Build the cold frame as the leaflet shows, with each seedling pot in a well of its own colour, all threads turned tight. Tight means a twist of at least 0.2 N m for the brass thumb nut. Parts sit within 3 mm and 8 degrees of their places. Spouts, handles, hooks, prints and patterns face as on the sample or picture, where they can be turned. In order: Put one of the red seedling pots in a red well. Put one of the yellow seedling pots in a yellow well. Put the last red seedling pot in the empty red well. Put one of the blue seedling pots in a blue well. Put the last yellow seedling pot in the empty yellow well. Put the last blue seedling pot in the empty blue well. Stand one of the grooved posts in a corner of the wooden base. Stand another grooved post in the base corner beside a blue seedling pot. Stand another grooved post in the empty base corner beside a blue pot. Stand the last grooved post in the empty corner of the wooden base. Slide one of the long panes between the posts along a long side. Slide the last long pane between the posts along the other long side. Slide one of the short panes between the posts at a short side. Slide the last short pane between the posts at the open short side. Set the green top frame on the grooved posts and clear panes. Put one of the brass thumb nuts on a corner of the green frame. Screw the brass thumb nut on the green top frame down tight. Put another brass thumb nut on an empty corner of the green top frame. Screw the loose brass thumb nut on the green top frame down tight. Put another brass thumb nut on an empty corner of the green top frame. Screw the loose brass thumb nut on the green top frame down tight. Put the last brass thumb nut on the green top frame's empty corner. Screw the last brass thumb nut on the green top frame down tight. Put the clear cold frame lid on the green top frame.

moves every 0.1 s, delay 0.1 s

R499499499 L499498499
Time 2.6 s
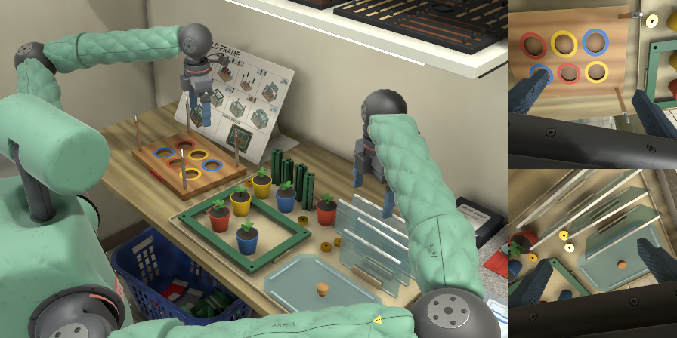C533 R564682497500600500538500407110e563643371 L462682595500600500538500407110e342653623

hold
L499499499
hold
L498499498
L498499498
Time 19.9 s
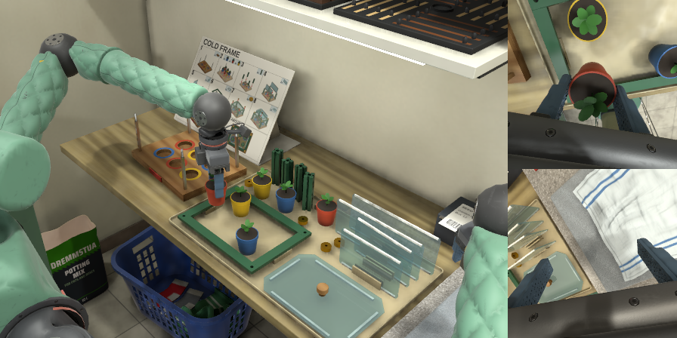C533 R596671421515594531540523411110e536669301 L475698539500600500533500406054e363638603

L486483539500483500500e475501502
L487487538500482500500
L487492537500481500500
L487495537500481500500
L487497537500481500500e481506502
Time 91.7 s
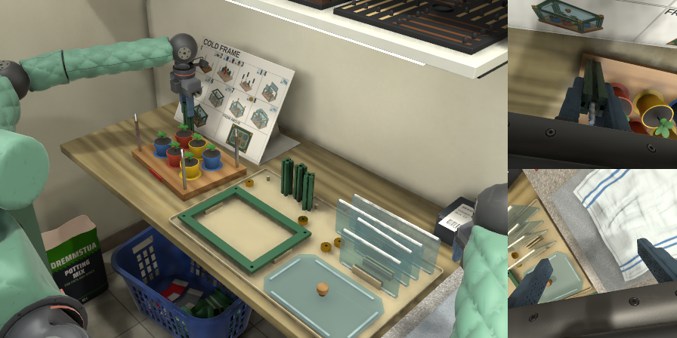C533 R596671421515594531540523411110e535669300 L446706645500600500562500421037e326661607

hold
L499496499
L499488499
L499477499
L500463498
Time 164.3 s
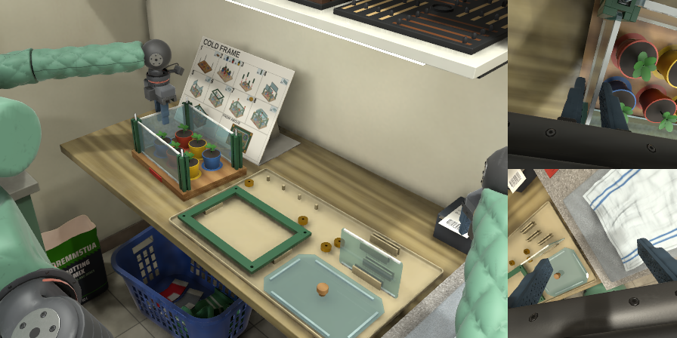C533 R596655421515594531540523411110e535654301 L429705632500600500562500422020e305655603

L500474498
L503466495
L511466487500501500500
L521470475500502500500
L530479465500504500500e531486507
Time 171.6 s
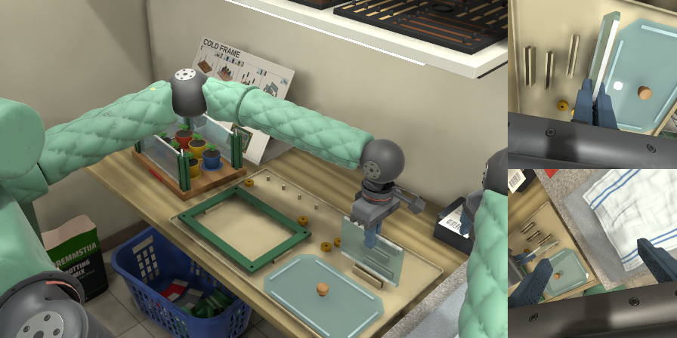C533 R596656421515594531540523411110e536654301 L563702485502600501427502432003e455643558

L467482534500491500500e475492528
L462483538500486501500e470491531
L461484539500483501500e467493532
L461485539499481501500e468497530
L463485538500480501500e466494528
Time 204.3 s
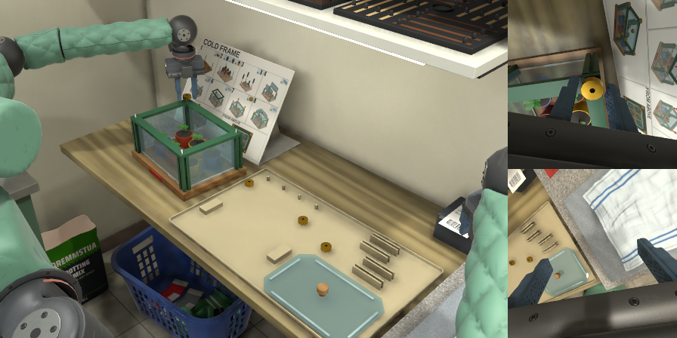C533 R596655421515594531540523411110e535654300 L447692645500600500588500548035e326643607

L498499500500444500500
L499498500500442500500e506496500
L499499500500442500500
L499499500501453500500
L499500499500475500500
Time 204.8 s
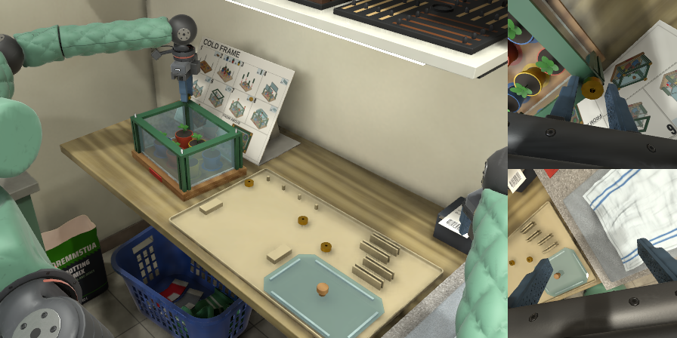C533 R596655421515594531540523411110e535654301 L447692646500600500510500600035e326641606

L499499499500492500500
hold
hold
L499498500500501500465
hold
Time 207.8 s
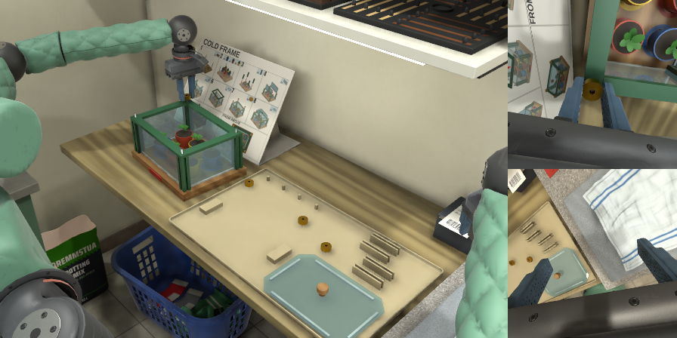C533 R596655421515594531540523411110e535654301 L447692645500600500407500463024e326648607

L499499500500557500500
L499499500499556500500
L499499500499556500500e506502501
L499499500500558499500
L500499500500556499500
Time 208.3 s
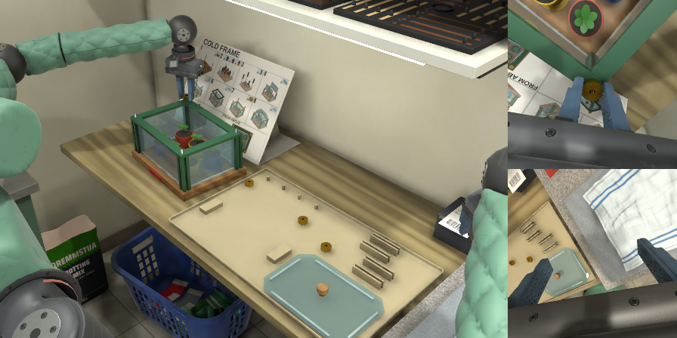C533 R596656421515594531540523411110e535654301 L446692645500600500420500560024e326648607

L500499500500547500500e506502501
L500499500500525499500
hold
hold
hold
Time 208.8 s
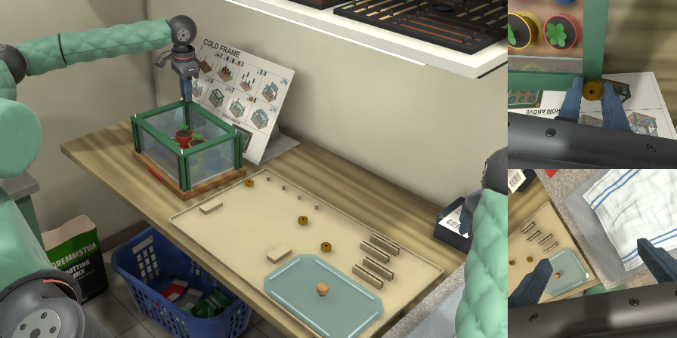C533 R596655421515594531540523411110e535654301 L446692646500600500453500589024e326649608

L499499500500500500500
hold
hold
hold
L499499500500499500511
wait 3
L499498499500493499500
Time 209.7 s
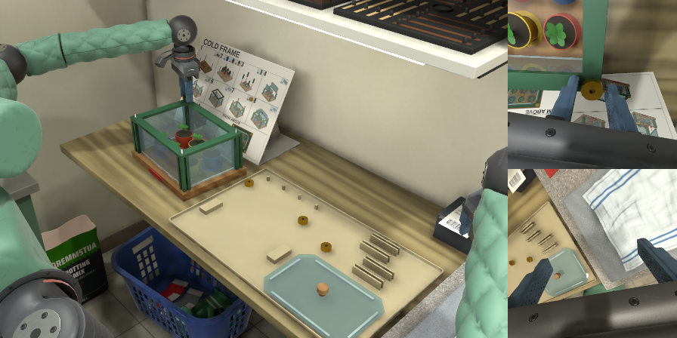C533 R596656421515594531540523411110e535654301 L447693646499600500453500588035e326649608

L499498499500474499500
L499499499500455500500e507499501
L499500500500447500500
L500499500500443500500e508498501
L499499499500444500500
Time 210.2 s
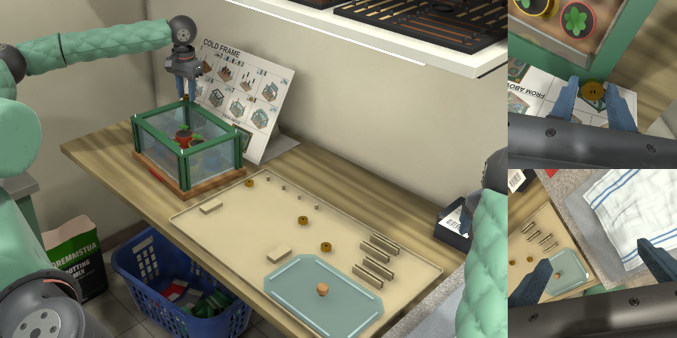C533 R596656421515594531540523411110e535654301 L447693646500600500409500542035e326649607

L499498499500443500500e508497501
L498498500500443500500
L499498500500442500500e508497501
L499499500500443500500
L499499500500444500500e508497501
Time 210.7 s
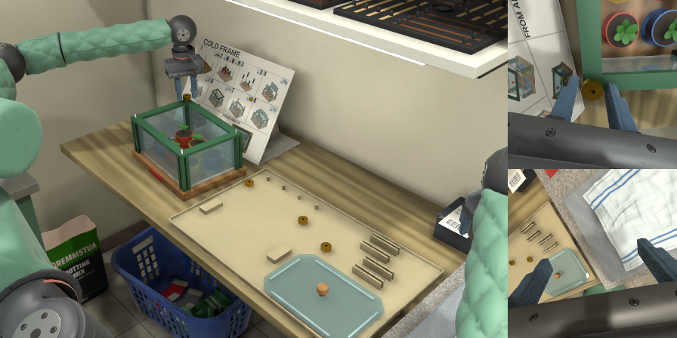C533 R596655421515594531540523411110e535654301 L447693646500600500418500443035e326647607

L498499499500444500500
L499498499500444500500e508497501
L499499500500443500500
L499499500500444500500e506495500
L499499500500444500500
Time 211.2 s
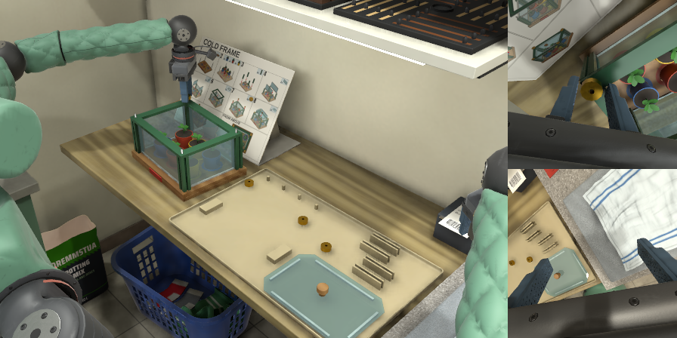C533 R596656421515594531540523411110e535655301 L447693646500600500504500400035e326646607

L499498499500442500500
L498499499500443500500e507497501
L498499500500442500500
L499498500500444500500e508497501
L499499500500443500500
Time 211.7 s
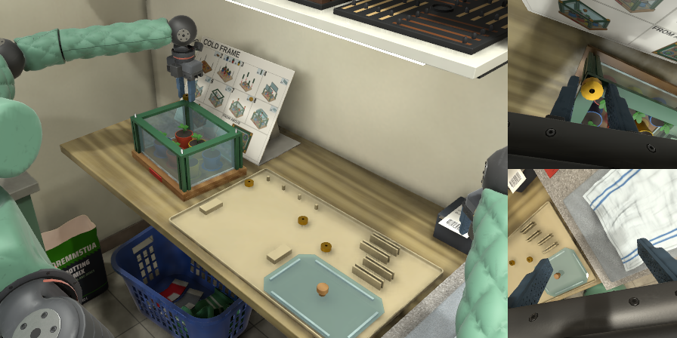C533 R596655421515594531540523411110e535654300 L447693646500600500588500453035e326644607

L499498499500444500500e506496500
L498499499500444500500
L499498500500443500500e506496500
L499499500500444500500
L499499500500443500500e506495500
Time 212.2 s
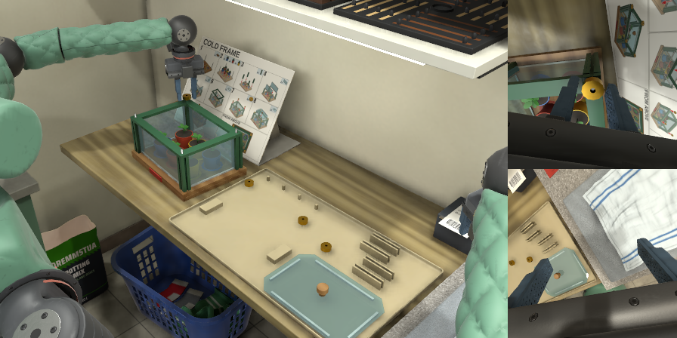C533 R596655421515594531540523411110e535654301 L447692645500600500580500560035e326643606

L498499500500444500500
L499498500500442500500
L499499499500448500500e508498501
L499499499500468500500
L499498499501489500500
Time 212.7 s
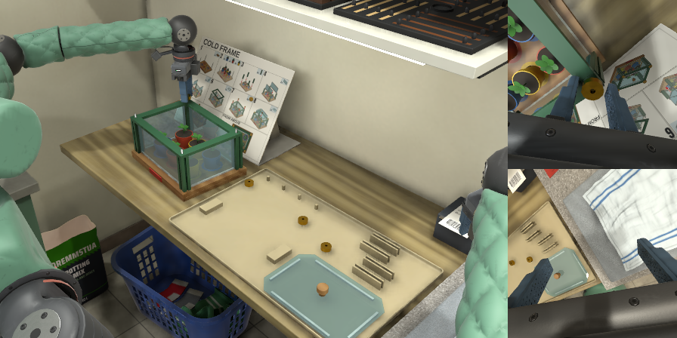C533 R596656421515594531540523411110e535654301 L447692645500600499507501600035e326641606

L498499500
L498499500500500500500
L498499500500500500465
hold
hold
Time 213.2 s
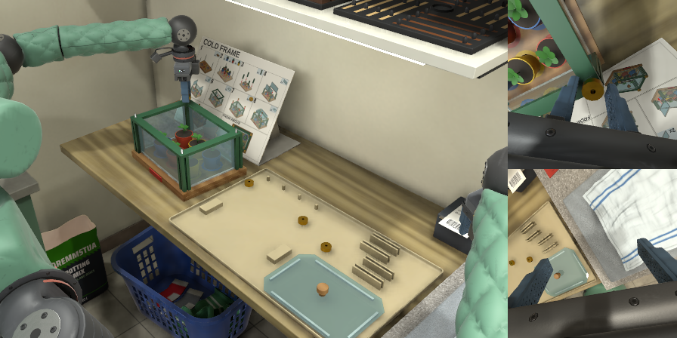C533 R596655421515594531540523411110e535654301 L446692645500600500503500600033e326641606

hold
L499499499500505500500
L499499499499525500500
L499499499499545499500e508502502
L499499499500555499500
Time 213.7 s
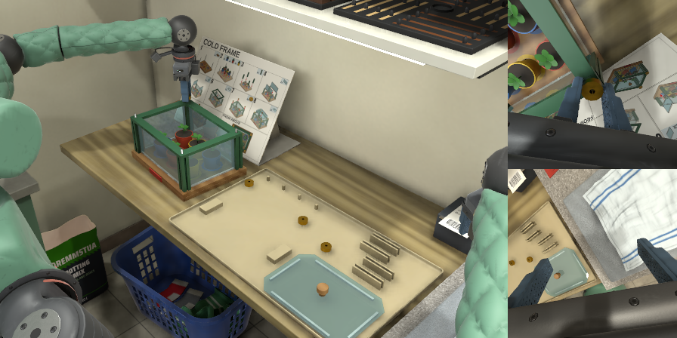C533 R596655421515594531540523411110e535654301 L446692646500600500526500597025e326642606

L499499499500557500500
L499499499500557500500e508503502
L499499499500557500500
L499499499499557500500
L499499499499557500500e509503502
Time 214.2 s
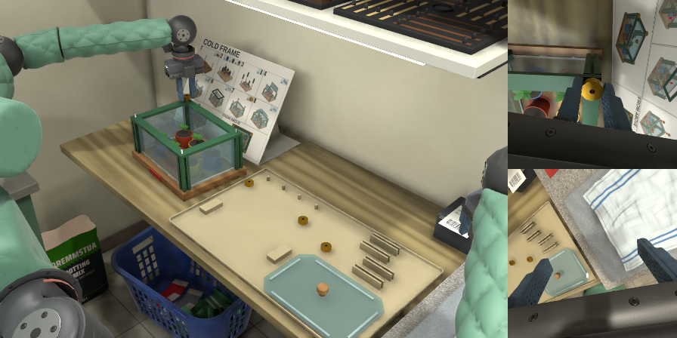C533 R596656421515594531540523411110e535654300 L447693646500600500596500528025e325644607

L499499499500557500500
L499499499500557500500e506502501
L499499499500556500500
L499499499500556500500e508503502
L499499499500557500500
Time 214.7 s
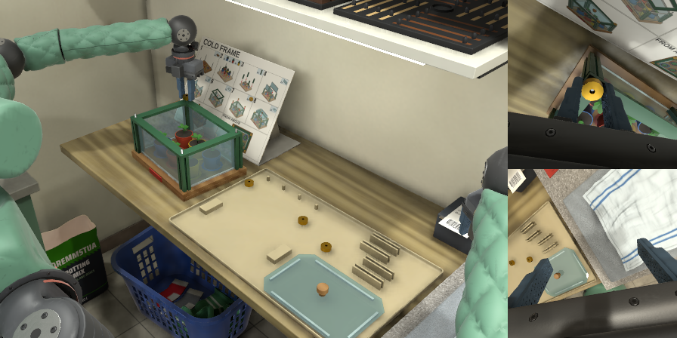C533 R596655421515594531540523411110e535654301 L447693646500600500566500425025e326645607

L499499499500557500500e508503502
L499499499500557500500
L499499499500556500500e506501501
L499499499500558500500
L499499499500557500500
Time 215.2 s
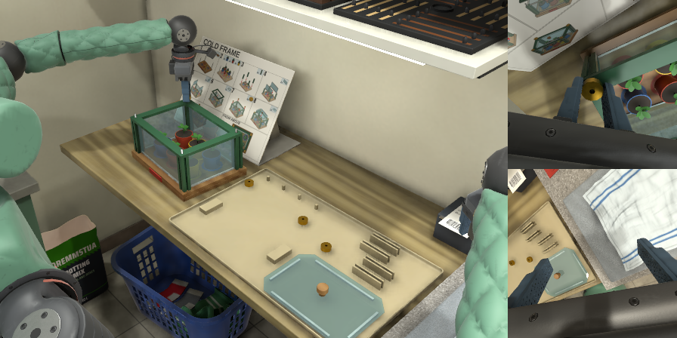C533 R596655421515594531540523411110e535654300 L447693646500600500479500402025e326646607

L499499499500556500500e508504502
L499499499500556500500
L499499499500556500500e506501501
L499499499500558500500
L499499499500557500500e506501501
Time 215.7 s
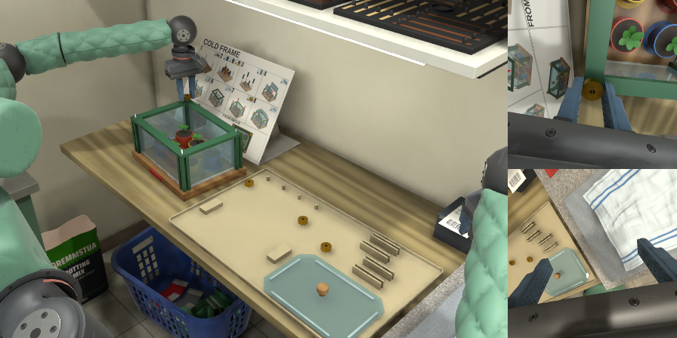C533 R596655421515594531540523411110e535654301 L447693646500600500406500466025e326648607

L499499499499558500500
L499499499499557500500
L499499499500557500500e508504502
L499499499500556500500
L499499499500551500500e507500501
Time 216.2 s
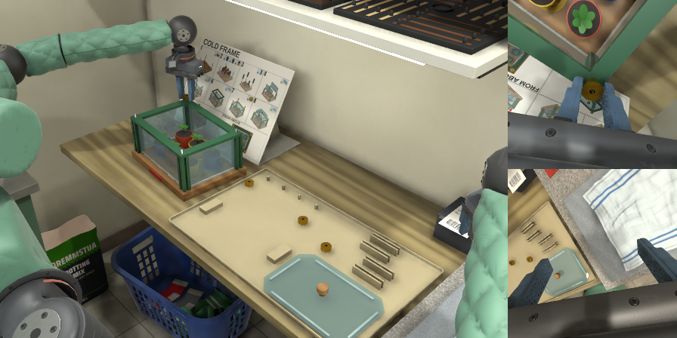C533 R596655422515594531540523411110e535654301 L446693646500600500423500563025e326649608

L499499499500532500500
L499499499500512500500
hold
hold
L499499499500500500510
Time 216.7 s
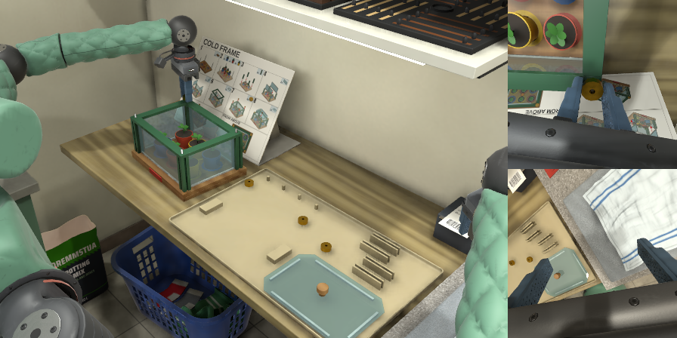C533 R596655421515594531540523411110e535655301 L446693646500600500453500588025e326649608

hold
hold
hold
L499499500500494499500
L499499500500474499500
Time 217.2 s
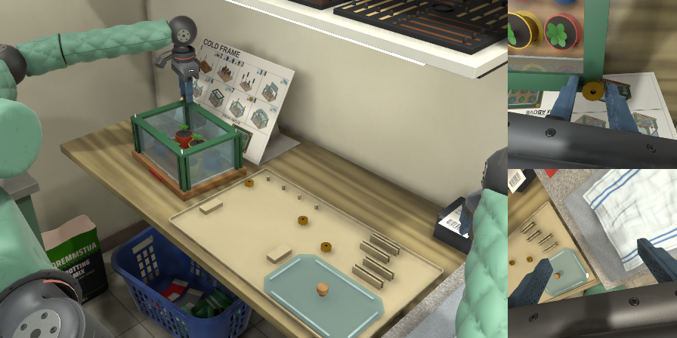C533 R596656421515594531540523411110e535655301 L447693645500600500450500587035e326649607

L499499500500455500500e507498501
L499498500500446500500
L499498500500444500500e508497501
L498499499500443500500
L499498499500443500500e508497501
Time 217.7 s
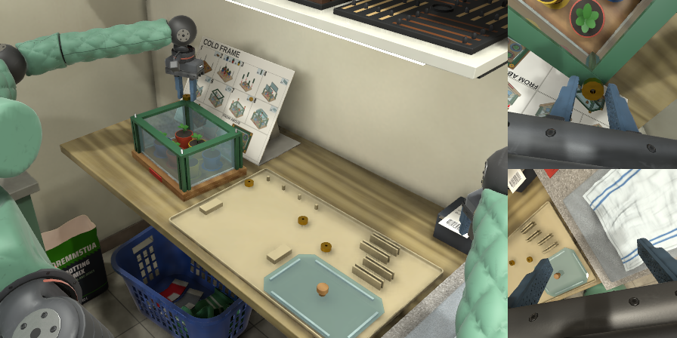C533 R596656421515594531540523411110e535655301 L447693646500600500402500522035e326648607

L499498500500444500500
L499498500500443500500e508497501
L498500500500442500500
L499499500500442500500e508497501
L499499500500444500500
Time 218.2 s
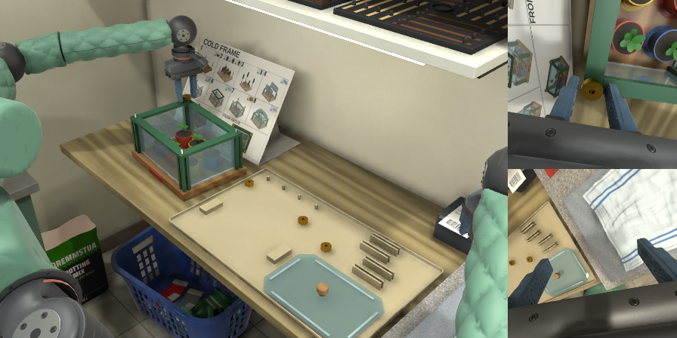C533 R596656421515594531540523411110e535654301 L446693645500600500431500428035e326647607

L499498499500444500500e508497501
L498499499500443500500
L499498500500444500500e508497501
L499499500500443500500
L499499500500444500500e506495500
